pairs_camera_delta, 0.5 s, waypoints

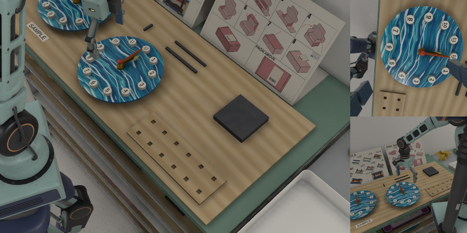R -194 -223 1336, 0 57 82, 41 -75 52, 138. Base. Camera 1192, 0 -56 -83

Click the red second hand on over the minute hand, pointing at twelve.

done
